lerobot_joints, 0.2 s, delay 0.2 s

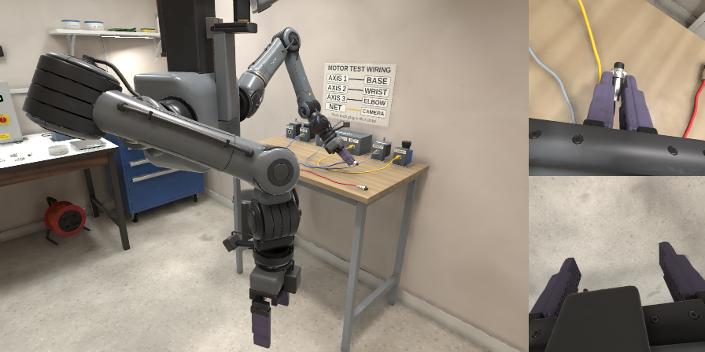R joints -39 117 24 116 -64 11 133, 403 -419 41, 0 0 -100, 0 -100 0, 94. L joints -15 133 -45 127 22 -15 -64, 419 502 61, 70 0 -71, 0 -100 0, 13. Torso joints 386. Base. Camera 560 -856 497, -34 87 -36, 93 37 0
{"right_j1.pos": -39.1, "right_j2.pos": 117.4, "right_j3.pos": 23.8, "right_j4.pos": 115.6, "right_j5.pos": -64.3, "right_j6.pos": 11.1, "right_j7.pos": 132.8, "right_grip.pos": 100, "left_j1.pos": -15.2, "left_j2.pos": 133.4, "left_j3.pos": -45.2, "left_j4.pos": 127.3, "left_j5.pos": 21.7, "left_j6.pos": -14.7, "left_j7.pos": -64.3, "left_grip.pos": 14, "t1.pos": 386.3, "forward.pos": 0.0, "left.pos": 0.0, "turn_left.pos": 0.0}

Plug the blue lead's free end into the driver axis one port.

{"right_j1.pos": -39.2, "right_j2.pos": 117.5, "right_j3.pos": 23.8, "right_j4.pos": 115.6, "right_j5.pos": -64.3, "right_j6.pos": 11.1, "right_j7.pos": 132.9, "right_grip.pos": 100, "left_j1.pos": -2.1, "left_j2.pos": 136.9, "left_j3.pos": -62.3, "left_j4.pos": 130.2, "left_j5.pos": 21.2, "left_j6.pos": -14.6, "left_j7.pos": -60.1, "left_grip.pos": 0, "t1.pos": 386.2, "forward.pos": 0.0, "left.pos": 0.0, "turn_left.pos": 0.0}
